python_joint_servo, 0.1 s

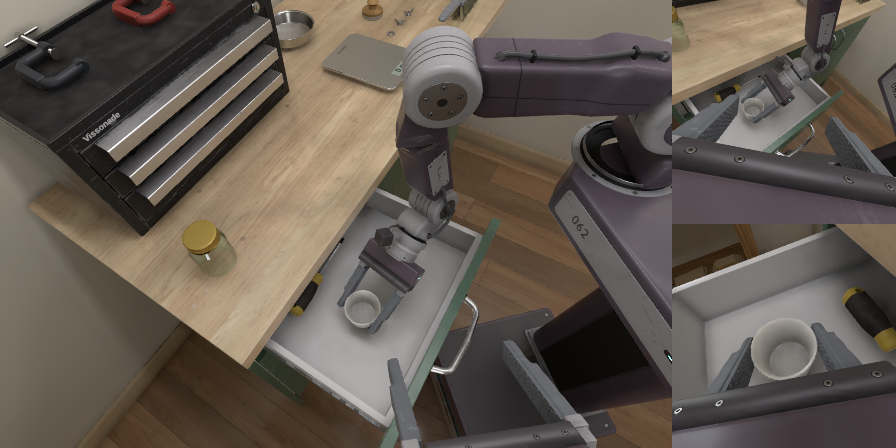R joints 17 78 116 135 62 -13, 473 -145 814, 64 45 -62, 57 -82 0, 69. L joints 7 31 104 54 72 49, 413 27 1114, -9 -78 -62, -100 9 3, 110. Torso joints 736. Camera 523 79 1517, -6 -53 -85, -97 21 -6
right.servo_j([0.297, 1.366, 2.032, 2.361, 1.074, -0.228])
right.gripper.move(0.069)
left.servo_j([0.117, 0.540, 1.814, 0.935, 1.254, 0.852])
left.gripper.move(0.110)
torso.move(0.736)

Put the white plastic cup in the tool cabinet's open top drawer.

right.servo_j([0.301, 1.424, 1.976, 2.353, 1.078, -0.237])
right.gripper.move(0.068)
